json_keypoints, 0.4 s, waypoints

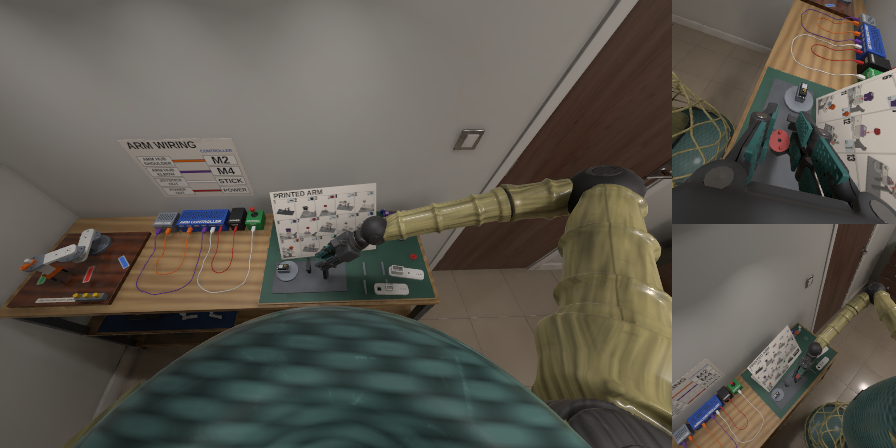R 499 73 181, -9 69 -72, 99 13 0, 26. Head 4 52. Camera 125 5 884, 61 4 -79, 7 -100 0
{"arm": {"points": [509.7, -9.3, 267.3, 476.3, 70.6, 181.1, 521.5, 76.4, 181.0]}, "head": [0.067, 0.916]}

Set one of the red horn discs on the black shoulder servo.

{"arm": {"points": [512.0, 118.2, 232.2, 510.6, 202.3, 146.0, 530.5, 200.3, 146.1]}, "head": [0.069, 0.915]}
